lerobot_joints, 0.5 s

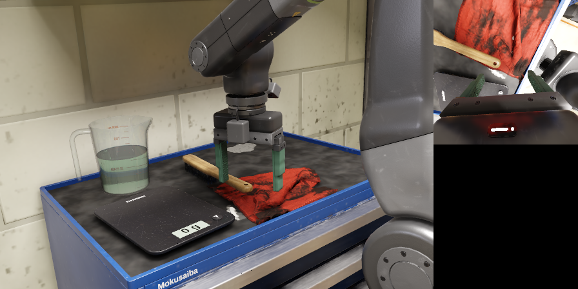R joints -15 14 105 0 61 73, 411 24 65, 0 0 -100, -85 -52 0, 97. Torso joints 458. Camera -206 386 343, 86 -42 -28, -45 -89 -6
{"j1.pos": -14.6, "j2.pos": 14.1, "j3.pos": 105.1, "j4.pos": 0.0, "j5.pos": 61.0, "j6.pos": 72.9, "grip.pos": 88, "t1.pos": 458.0}

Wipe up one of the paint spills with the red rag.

{"j1.pos": -14.8, "j2.pos": 16.5, "j3.pos": 103.2, "j4.pos": 0.2, "j5.pos": 60.4, "j6.pos": 90.1, "grip.pos": 91, "t1.pos": 458.0}
